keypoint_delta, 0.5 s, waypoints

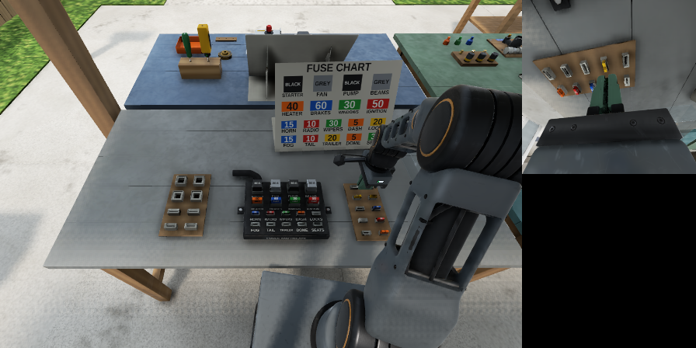R 313 623 418, 0 100 1, 0 -1 100, 4. Base. Head 8 54. Camera 703, 0 81 59, 100 0 0

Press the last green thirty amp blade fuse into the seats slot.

R390501419499500505499500496 B500500500 E500500
